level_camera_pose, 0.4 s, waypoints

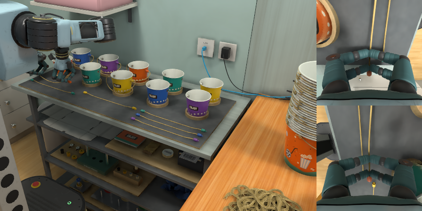R -458 658 1378, -7 100 4, 51 0 86, 0, tips 19 -5 110, 19 7 110, -19 7 109, -19 -7 109. L -630 678 1498, 7 100 -5, -51 0 -86, 0, tips 19 4 110, 19 -7 111, -19 -7 110, -19 7 110. Base. Camera 707, 0 50 87, 100 -1 0
R386665595493600504551500586000t500500500i500500500m500500500r500500500 L342670625507600495449500414000t500500500i500500500m500500500r500500500 B500500500

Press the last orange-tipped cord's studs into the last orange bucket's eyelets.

R386661595494599510565496576000t500504497i500494496m500497497r500504497 L340662622508600496449501414000t500495497i500507495m500505497r500495497
